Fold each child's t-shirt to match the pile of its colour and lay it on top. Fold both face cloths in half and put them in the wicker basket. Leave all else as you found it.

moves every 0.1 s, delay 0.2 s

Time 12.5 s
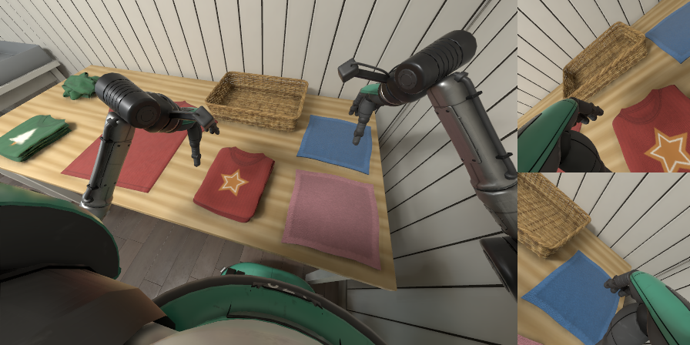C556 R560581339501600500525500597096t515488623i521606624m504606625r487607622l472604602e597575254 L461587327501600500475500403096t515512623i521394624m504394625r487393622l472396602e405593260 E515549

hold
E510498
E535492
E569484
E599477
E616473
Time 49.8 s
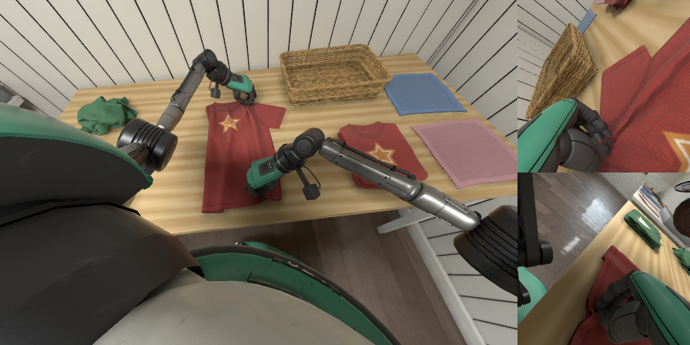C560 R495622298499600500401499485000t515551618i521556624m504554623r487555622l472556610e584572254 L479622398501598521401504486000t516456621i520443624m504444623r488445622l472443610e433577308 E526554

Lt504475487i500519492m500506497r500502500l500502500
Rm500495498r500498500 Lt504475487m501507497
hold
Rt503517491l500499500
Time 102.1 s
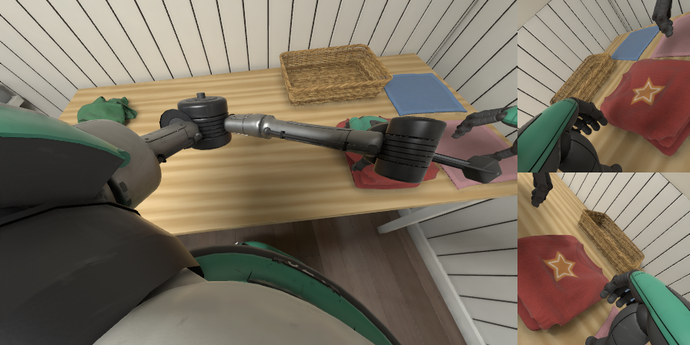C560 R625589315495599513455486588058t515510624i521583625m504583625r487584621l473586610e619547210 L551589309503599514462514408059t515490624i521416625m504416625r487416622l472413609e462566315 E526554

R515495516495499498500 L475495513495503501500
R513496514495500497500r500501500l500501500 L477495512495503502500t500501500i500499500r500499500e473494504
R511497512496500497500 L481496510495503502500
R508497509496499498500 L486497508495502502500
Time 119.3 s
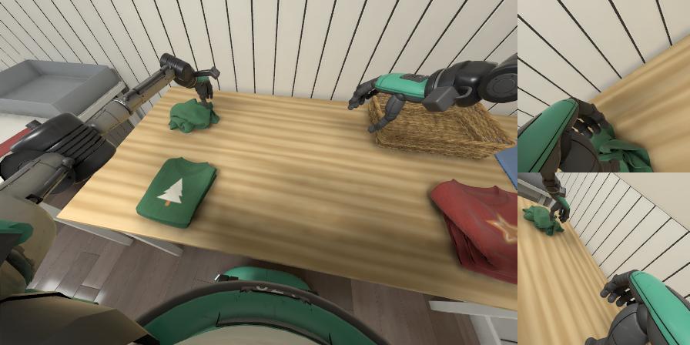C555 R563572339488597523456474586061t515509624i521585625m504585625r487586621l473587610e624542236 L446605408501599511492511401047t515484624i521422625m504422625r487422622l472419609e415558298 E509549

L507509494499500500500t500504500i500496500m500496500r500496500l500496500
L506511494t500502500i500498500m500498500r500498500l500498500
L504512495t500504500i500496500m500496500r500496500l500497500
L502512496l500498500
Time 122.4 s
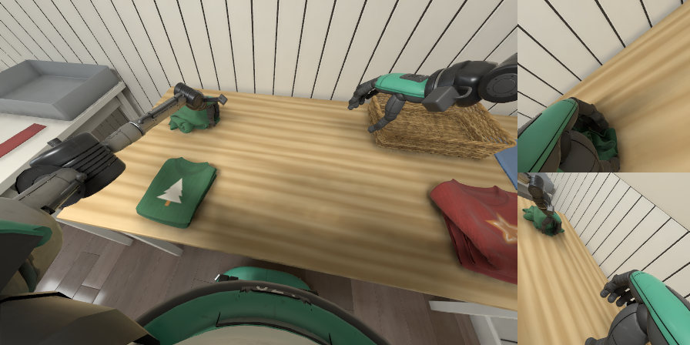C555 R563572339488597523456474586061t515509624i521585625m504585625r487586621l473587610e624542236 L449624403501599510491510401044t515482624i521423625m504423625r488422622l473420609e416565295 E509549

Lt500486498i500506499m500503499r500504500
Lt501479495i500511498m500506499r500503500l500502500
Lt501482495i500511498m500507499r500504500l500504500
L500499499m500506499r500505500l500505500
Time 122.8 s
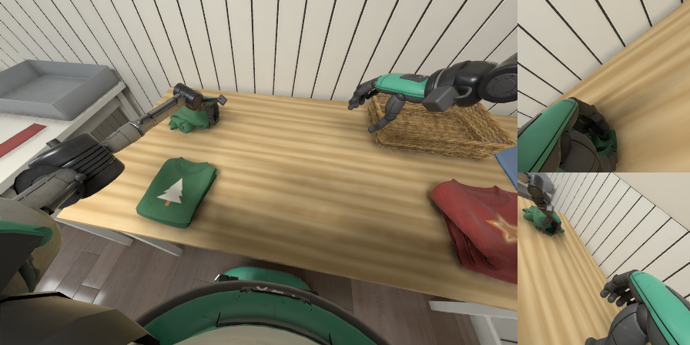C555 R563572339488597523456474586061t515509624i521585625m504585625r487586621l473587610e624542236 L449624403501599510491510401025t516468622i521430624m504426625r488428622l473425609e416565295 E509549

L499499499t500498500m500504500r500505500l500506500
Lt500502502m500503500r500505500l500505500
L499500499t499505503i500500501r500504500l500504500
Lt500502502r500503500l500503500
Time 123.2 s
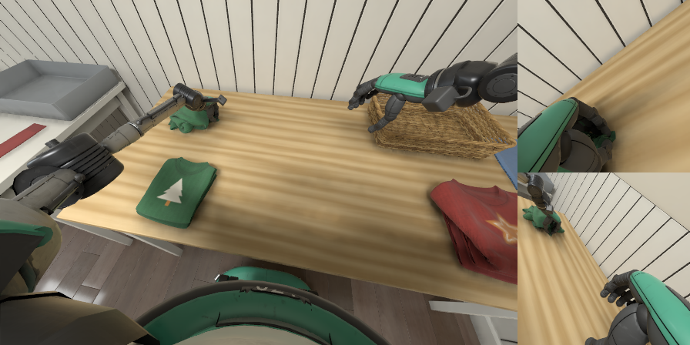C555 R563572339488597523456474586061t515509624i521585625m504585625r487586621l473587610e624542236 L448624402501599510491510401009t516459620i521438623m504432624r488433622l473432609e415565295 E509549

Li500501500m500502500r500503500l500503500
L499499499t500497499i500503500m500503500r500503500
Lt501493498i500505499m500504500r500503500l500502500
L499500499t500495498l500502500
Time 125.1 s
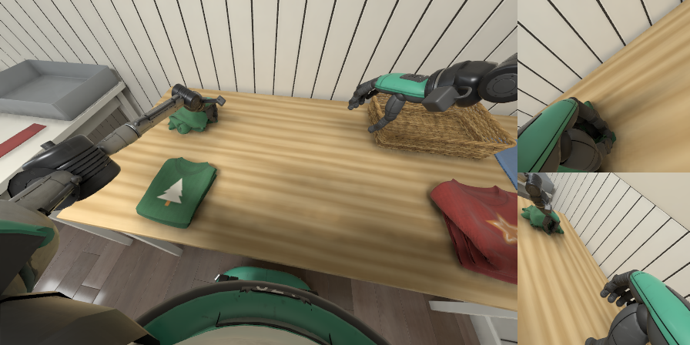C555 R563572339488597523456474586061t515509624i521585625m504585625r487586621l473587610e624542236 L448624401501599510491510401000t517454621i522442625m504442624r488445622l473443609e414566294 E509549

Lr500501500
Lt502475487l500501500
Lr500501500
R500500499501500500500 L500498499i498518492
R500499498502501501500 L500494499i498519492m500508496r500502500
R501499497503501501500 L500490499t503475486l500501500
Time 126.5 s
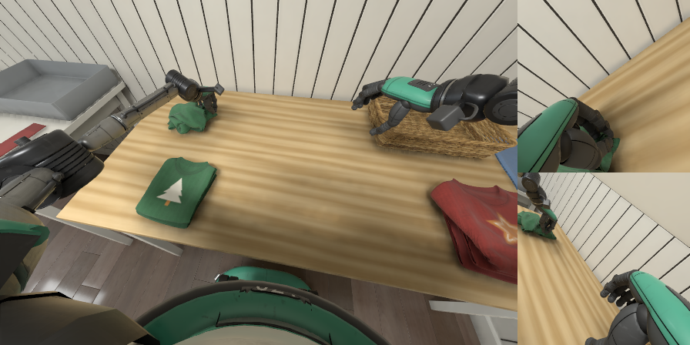C555 R564572336485593534460463584061t515509624i521585625m504585625r487586621l473587610e625540227 L450610400502599515490515402000t518454622i523442625m504444624r488448622l473445609e407562292 E509549

R502500495504501501500 L507471496506502499500
R502500494504501502500 L508469496506502499500
R502499494503501502500 L509467496506502499500
R501499494503501501500 L510465495506502499500
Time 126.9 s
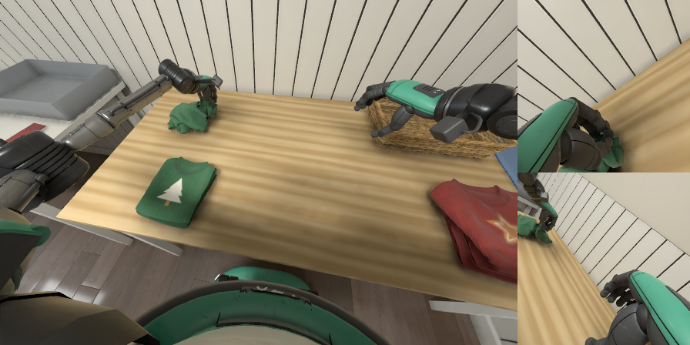C555 R565572334483590539462457582061t515509624i521585625m504585625r487586621l473587610e626539223 L453597398504597524487525404000t518454622i523442625m504444624r488448622l473445609e403560290 E509549

R502500494504501501500 L510465495506502499500
R502500494504501501500 L510465495506502499500e494490499
R502499494503501501500 L511464494505502499500
R501499493503500502500 L512463494506503499500
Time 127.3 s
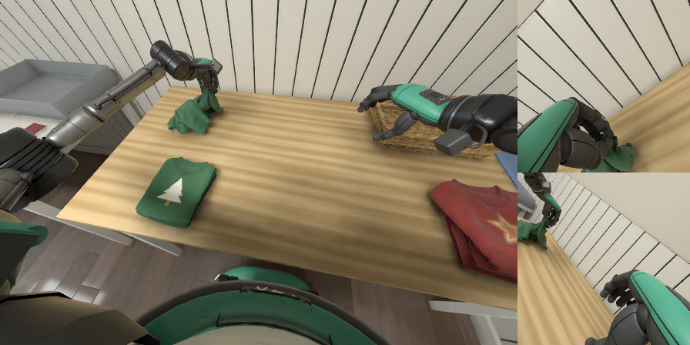C555 R565572331482588544464452580061t515509624i521585625m504585625r487586621l473587610e626537218 L457582396506594533485534407000t518454622i523442625m504444624r488448622l473445609e400557289 E509549

R501500493504500502500 L512464494506503498500
R502500493504501501500 L512464494506502498500
R502500493503501501500 L512465494506502499500
R502500493503501501500 L512466494506502499500
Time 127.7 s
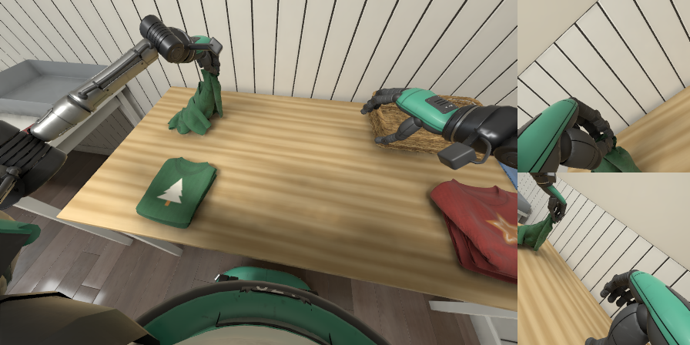C555 R566571329481585549466447578061t515509624i521585625m504585625r487586621l473587610e626534214 L462566394509591541482542411000t518454621i523442625m504444624r488448622l473445609e399554290 E509549

R501499493503501502500 L512467493506502499500
R502499493503501502500 L513468493506502499500
R502500493503501501500 L514469493505503498500e502493504
R502500493504501501500 L515469492505503498500m501507497e501491504
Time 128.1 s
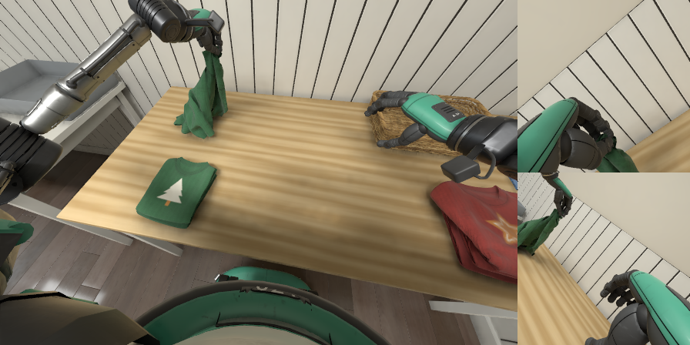C555 R567571326480582554469443576061t515509624i521585625m504585625r487586621l473587610e626532210 L468552392512586549480550416000t518454621i523442626m504444624r488448622l473445609e400552291 E509549

R501500493504500501500 L516468490506503498500
R502500493503501501500 L518467489506503498500
R501500493503501502500 L519466489505503498500
R502500494503501502500 L520466489505503498500t501475486
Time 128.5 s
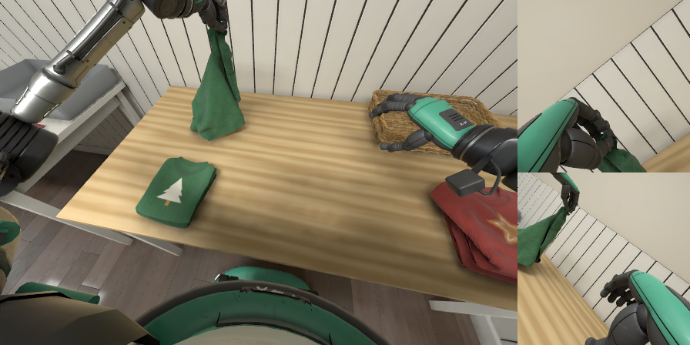C555 R568571323479578558471438573061t515509624i521585625m504585625r487586621l473587610e625532205 L475538388517582555478558421000t518454621i524442626m505444624r488448622l473445609e401548293 E509549

R502500494503501501500 L521466488506503498500
R502500494504501501500 L521466487506502498500
R502500493504501501500 L522466487505502498500
R502500493503501501500 L522466486505503498500e511488508
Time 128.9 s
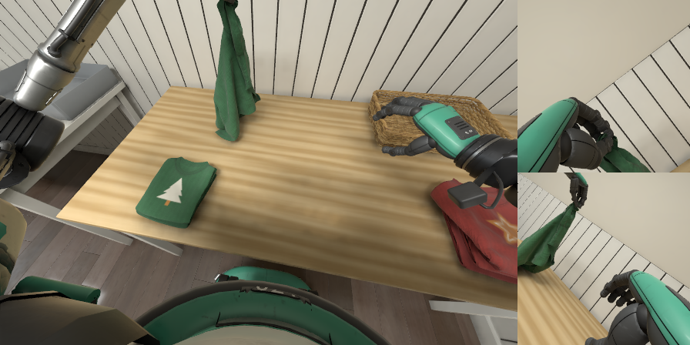C555 R568570321478575563474433570061t515509624i521585625m504585625r487586621l473587610e624534201 L484523383521576561477565427000t518453621i524441626m505444624r488448622l473445609e405545296 E509549

R503500494503501501500 L522466486506503498500e512486508
R502499495503501501500 L523467486506503498500
R501500495503501501500 L523469487505503497500
R502500494504501501500 L522469487505503497500
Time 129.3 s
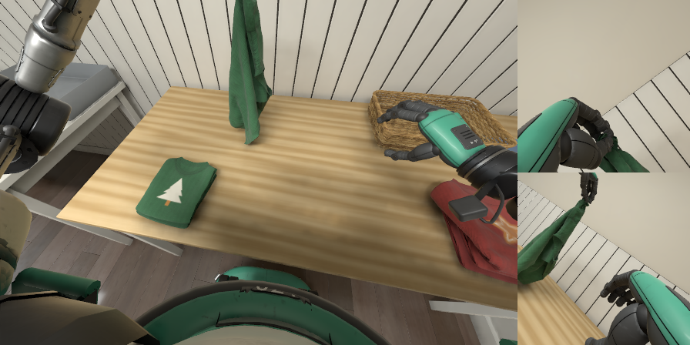C555 R569570319478571567476429567061t515509624i521585625m504585625r487586621l473587610e623538196 L494508377526570566476571434000t518453621i524441626m505444624r488448622l473445609e411540300 E509549

R502500495504501502500 L521470487506503498500
R502500495503500502500 L520471487506503498500
R502500495503500501500 L520472488506503498500
R502500495504501501500e493513489 L519474488506503498500
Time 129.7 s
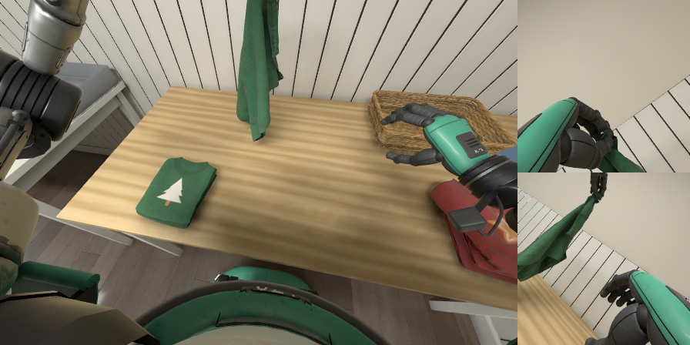C555 R570570317477566571478425563061t515509624i521585625m504585625r487586621l473587610e620544191 L504495372531564570476577441000t518453621i524441626m505444624r488448622l473445609e418536303 E509549

R501500496504501501500e492516490 L517476489506503498500
R501500496503501501500 L515478490505503498500
R501499496503501501500 L514480491505503498500
R501500497504501502500 L513482492506503497500
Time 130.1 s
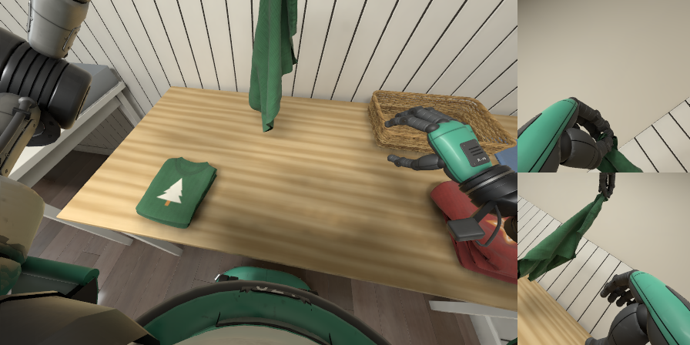C555 R570570315477562575480422559061t515509624i521585625m504585625r487586621l473587610e617551187 L511485367536557574476582448000t518453621i524441626m505444624r488448622l473445609e423532305 E509549

R501500497504501502500 L510485493506503497500e504495501
L507489495504502498500
R499499499501500500500
L501499500501500500500
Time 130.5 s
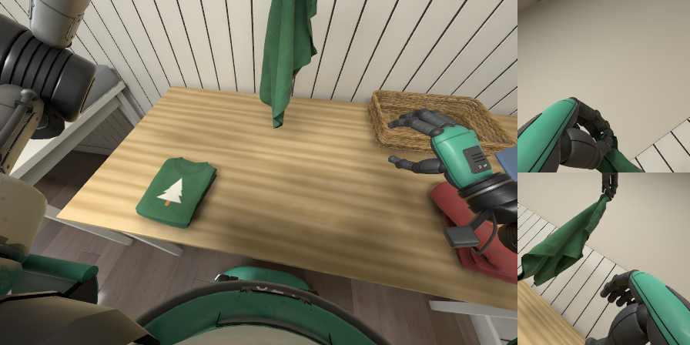C555 R571570314476558578483418555061t515509624i521585625m504585625r487586621l473587610e612559183 L516478364541550576477586455000t518453621i524441626m505444624r488448622l473445609e426530306 E509549

R500500500
hold
E499497
E493481
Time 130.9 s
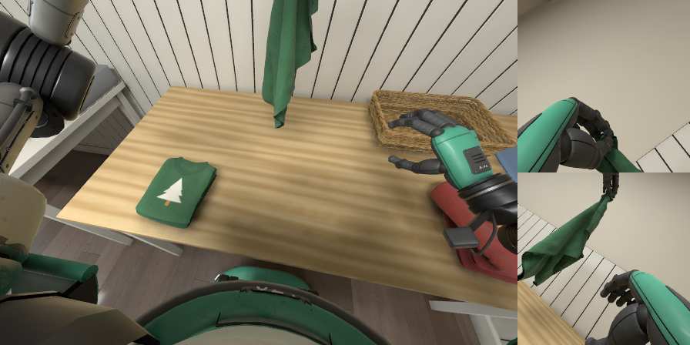C555 R570570314476558578483418555061t515509624i521585625m504585625r487586621l473587610e611560183 L516477364541550577477587456000t518453621i524441626m505444624r488448622l473445609e426530306 E509549

E484453
E474426
E470413
E473423
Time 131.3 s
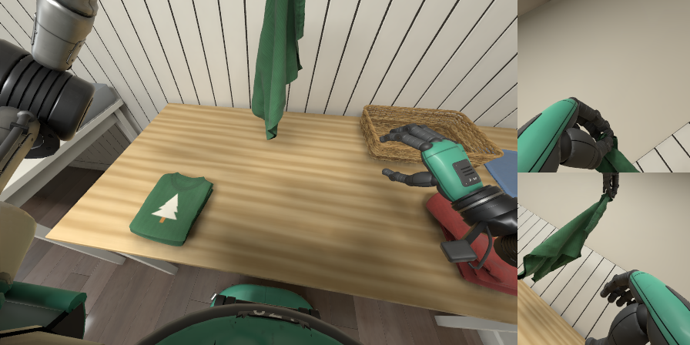C546 R566573316472558577480418554061t515509624i521585625m504585625r487586621l473587610e614563187 L509481364537550579479587455000t518453621i524441626m505444624r488448622l473445609e422533300 E506540

E482450
hold
hold
hold
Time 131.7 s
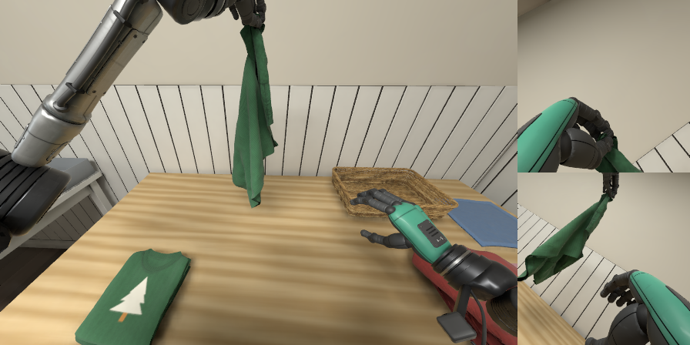C531 R557579320465558574475418552061t515509624i521585625m504585625r487586621l473587610e617569197 L496487363529550582483587453000t518453621i524441626m505444624r488448622l473445609e415539291 E500525

hold
hold
hold
hold
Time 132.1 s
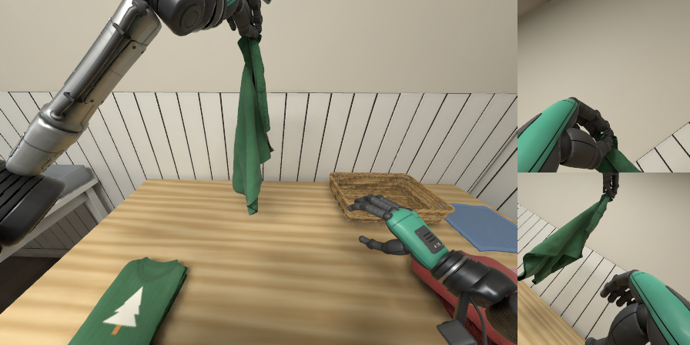C531 R557580321465558574475418552061t515509624i521585625m504585625r487586621l473587610e617570197 L496487363529550582484587453000t518453621i524441626m505444624r488448622l473445609e415540291 E500524

hold
hold
hold
hold
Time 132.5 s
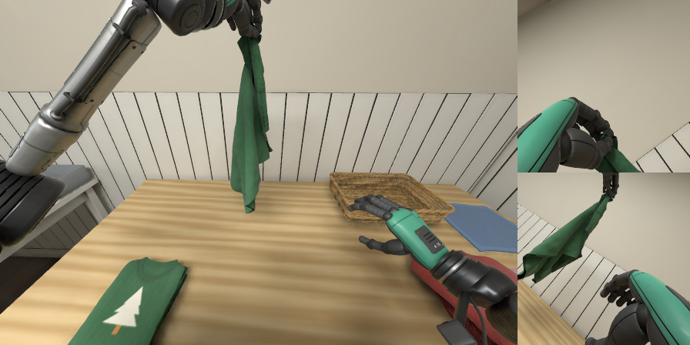C531 R557580321465558574475418552061t515509624i521585625m504585625r487586621l473587610e617570197 L496487363529550582484587453000t518453621i524441626m505444624r488448622l473445609e415540291 E500524

hold
hold
hold
hold
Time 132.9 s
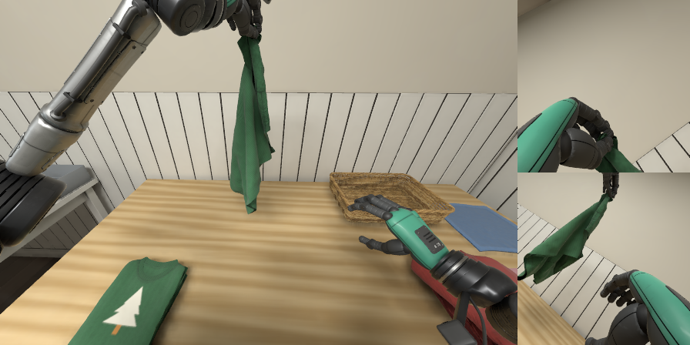C531 R557580321465558574475418552061t515509624i521585625m504585625r487586621l473587610e617570197 L496487363529550582484587453000t518453621i524441626m505444624r488448622l473445609e415540291 E500524

hold
hold
hold
hold
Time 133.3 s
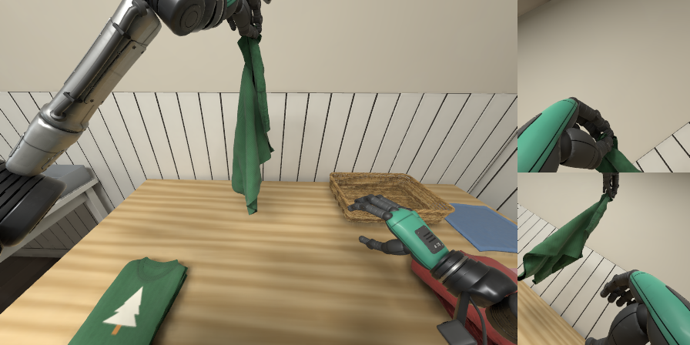C531 R557580321465558574475418552061t515509624i521585625m504585625r487586621l473587610e617570197 L496487363529550582484587453000t518453621i524441626m505444624r488448622l473445609e415540291 E500524

hold
hold
hold
hold
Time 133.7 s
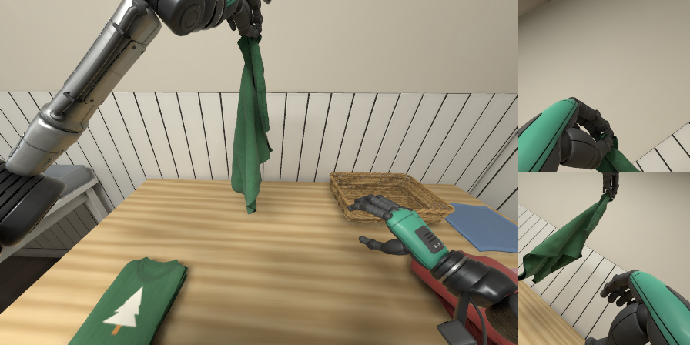C531 R557580321465558574475418552061t515509624i521585625m504585625r487586621l473587610e617570197 L496487363529550582484587453000t518453621i524441626m505444624r488448622l473445609e415540291 E500524

hold
hold
hold
hold
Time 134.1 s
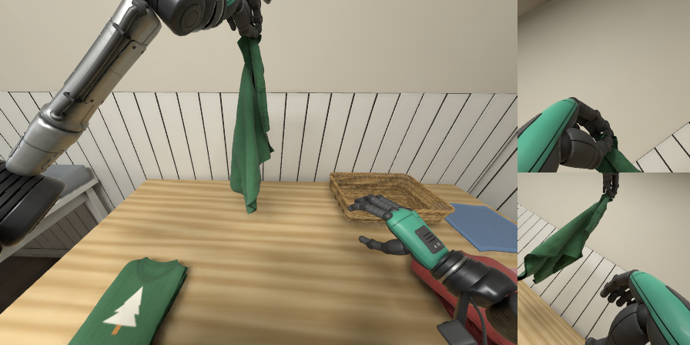C531 R557580321465558574475418552061t515509624i521585625m504585625r487586621l473587610e617570197 L496487363529550582484587453000t518453621i524441626m505444624r488448622l473445609e415540291 E500524

hold
hold
hold
hold
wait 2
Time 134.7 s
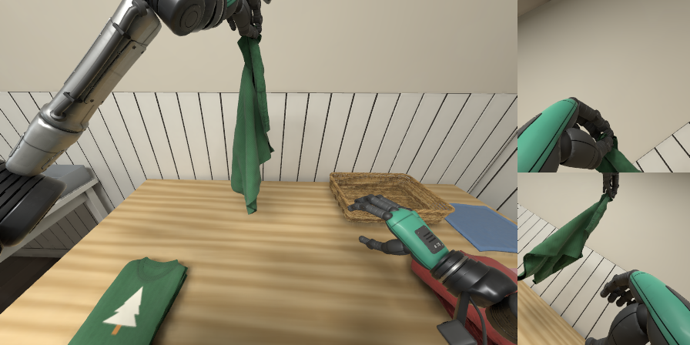C531 R557580321465558574475418552061t515509624i521585625m504585625r487586621l473587610e617570197 L496487363529550582484587453000t518453621i524441626m505444624r488448622l473445609e415540291 E500524

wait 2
R499499501496500503500 L499499498500504500500
R498499503493499506500 L498498498499508501500
R497500505492498507500 L498497498499510501500
R498500505491499507500 L498497497500510500500
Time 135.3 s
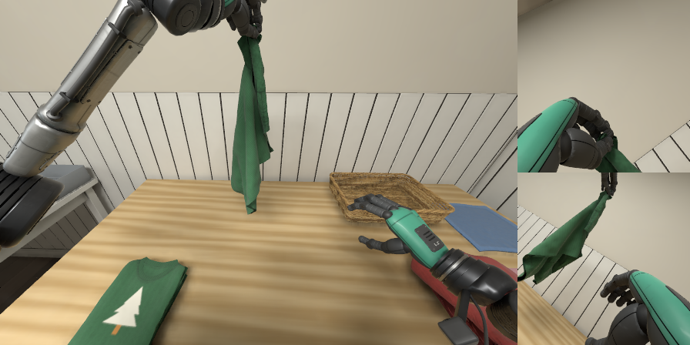C531 R556580321462560570478420556061t515509624i521585625m504585625r487586621l473587610e619565200 L496487362533550580480586454000t518453621i524441626m505444624r488448622l473445609e413540290 E500524

R498500505491499507500 L498498496500509500500
R497500505491499507500 L498497496500509500500
R496500506491498508500 L498496496499510500500
R496500507492498507500 L498496495499510501500
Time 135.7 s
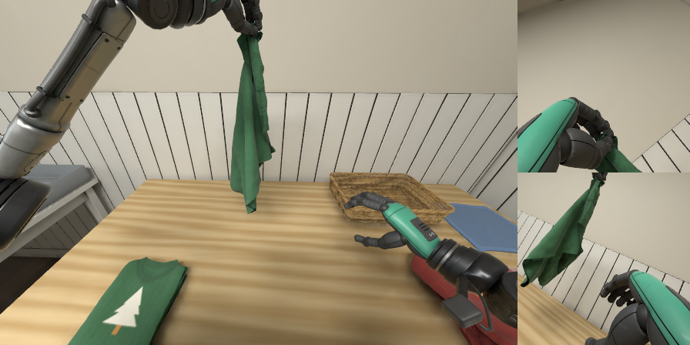C531 R555580323454564561485426566061t515509624i521585625m504585625r487586621l473587610e623557206 L495486361544551574474586457000t518453621i524441626m505444624r488448622l473445609e410541289 E500524

R497500507492499507500 L498496495500509501500
R496500507491499507500 L498496495500509500500
R495500507491499507500 L498496495499510500500
R495500507492498507500 L498496495499510501500
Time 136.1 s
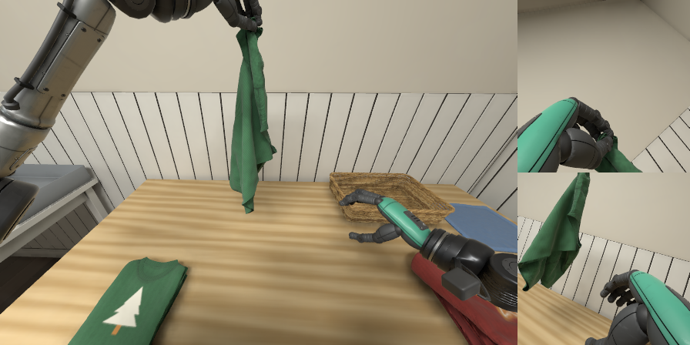C531 R553580326445566551491434575061t515509624i521585625m504585625r487586621l473587610e626552213 L495485358553552567467586460000t518453621i524441626m505444624r488448622l473445609e408540288 E500524

R496501508492498507500 L498496494500509501500
R496501508491499507500 L498496494500509500500
R495501508491499507500 L499496494499510500500
R495501508492498507500 L499496494499510501500
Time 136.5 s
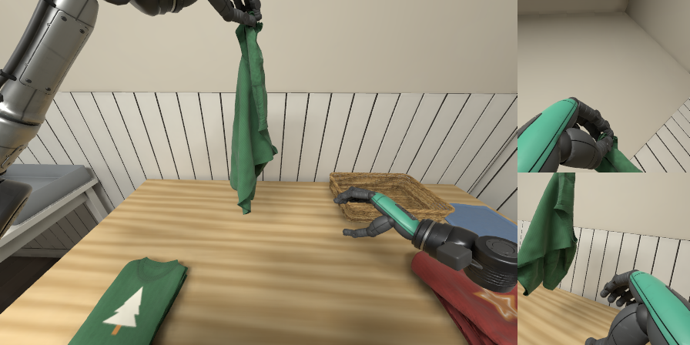C531 R551581329437566541496444583061t515509624i521585625m504585625r487586621l473587610e627548220 L494483356562553558461585465000t518453621i524441626m505444624r488448622l473445609e407540287 E500524

R496500508492499506500 L499496495500509501500
R496500507492499506500 L499496495500508500500
R496501505493499505500 L499497495500507500500
R497500505495499504500e500497508 L499498497500505501500
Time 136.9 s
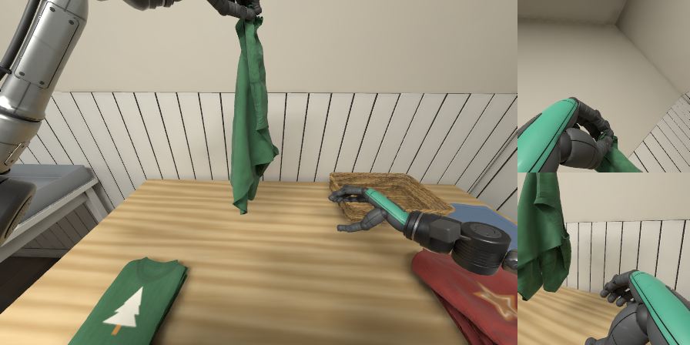C531 R549581332429563532499454589061t515509624i521585625m504585625r487586621l473587610e627545226 L494481353569554549456584470000t518453621i524441626m505444624r488448622l473445609e408540288 E500524

R497500503496499503500e500499506 L499498498499504500500
R498499503497500502500e500500504 L499498497499504500500
R499501503497500502500e500503503 L500500498500504501500
R499500503497500503500e500502503 L500497498500504500500
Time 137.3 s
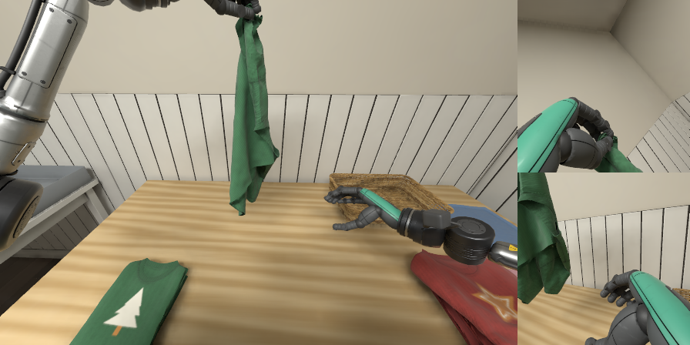C531 R547582334426561527500459591061t515509624i521585625m504585625r487586621l473587610e627545230 L494482352572554544453584472000t518453621i524441626m505444624r488448622l473445609e409541289 E500524

R499500502497500503500e500502503 L499498498500503500500
R500500502497500502500e500501503 L499497497500503500500
R501501502497500502500e500501503 L499498498500503500500
R501500502497500502500e500501502 L499498498500503500500
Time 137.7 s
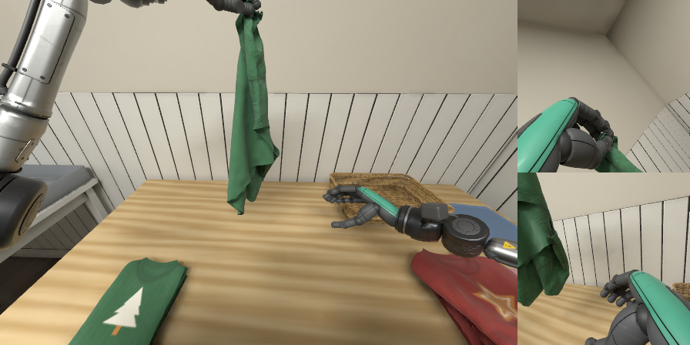C531 R547581335423560524501463593061t515509624i521585625m504585625r487586621l473587610e627546231 L494480351574555540452584475000t518453621i524441626m505444624r488448622l473445609e411541289 E500524

R499500502497500502500e500502503 L500499498500503501500
R498500504496499503500e499503505 L500498498500504501500
R497500506494499505500e498504509 L499497497500506500500
R496501506492499506500e498506509 L499497496499508500500
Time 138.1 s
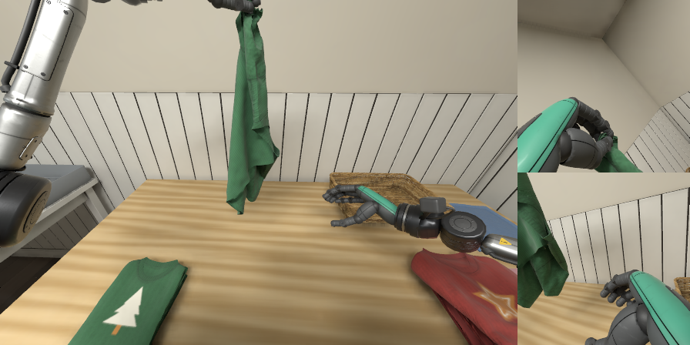C531 R546581336421558521502468595061t515509624i521585625m504585625r487586621l473587610e626546232 L494480350575555536450583478000t518453621i524441626m505444624r488448622l473445609e412540290 E500524

R496501506492498507500e498506509 L499497496499509500500
R496501506492498507500e498507509 L499497495499510501500
R496501506491499507500e498505510 L499496496500510501500
R497500506491499507500e498500510 L499495496500509500500
